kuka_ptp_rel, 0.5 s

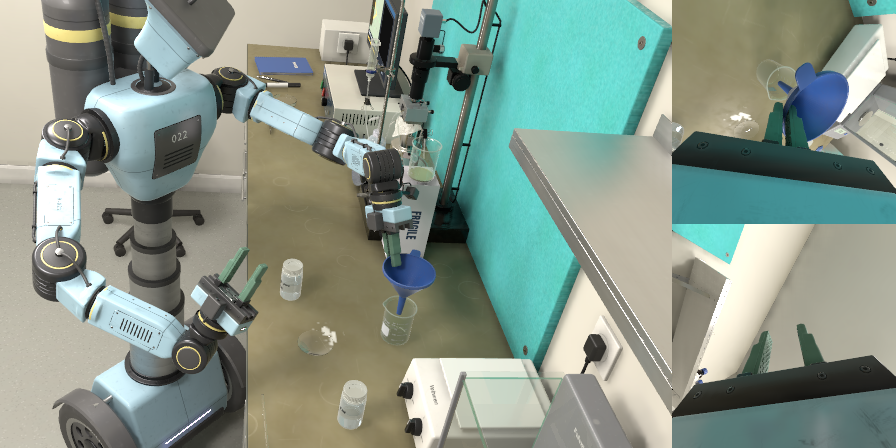R joints 71 41 -85 64 -118 -82 -111, 588 -249 341, 21 43 88, -97 0 23, 36. L joints 79 17 -55 63 57 -85 -74, 662 127 188, 44 -16 -88, 83 -31 47, 6. Torso joints 318. Camera 1249 -970 1118, -47 68 -57, 77 63 12

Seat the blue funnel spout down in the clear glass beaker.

L: PTP_REL {A1 -5.79, A2 0.77, A3 -1.29, A4 0.94, A5 -2.47, A6 5.05, A7 0.26}
L: GRIP(0.4)
